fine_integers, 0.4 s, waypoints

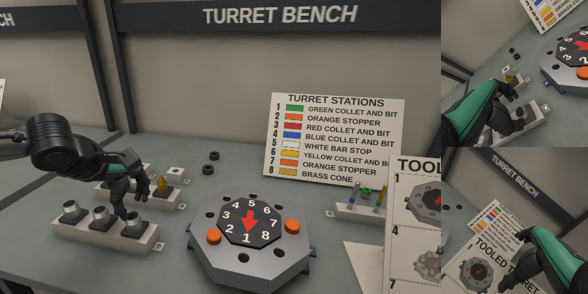R 458 -404 306, 42 0 -91, 91 -1 42, 96, tips 15 -12 123, 21 106 124, 4 106 125, -13 107 122, -28 104 102. L 549 177 121, -1 -1 -100, -97 25 1, 45, tips 15 -17 124, 24 -77 126, 6 -77 125, -10 -40 66, -21 -39 60. Base. Head -1 15. Camera 185 -2 441, 89 -2 -45, -2 -100 1
45849,-40401,30609,19857,19725,4380,9600,1496,-1205,12306,2110,10565,12424,396,10633,12532,-1253,10669,12162,-2814,10436,10222,54948,17742,12053,19175,-24731,-32,4455,1536,-1732,12398,2382,-7694,12572,613,-7680,12500,-998,-4031,6609,-2108,-3908,5982,0,0,0,-236,2621

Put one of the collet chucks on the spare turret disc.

45845,-40471,30565,19866,19726,4376,9600,1492,-1200,12307,2112,10562,12425,393,10631,12533,-1256,10666,12164,-2815,10434,10224,54936,18376,11609,19200,-24738,-119,4460,1533,-1742,12399,2373,-7725,12569,610,-7762,12496,-999,-4024,6592,-2119,-3915,5953,1,-1,0,-235,2621
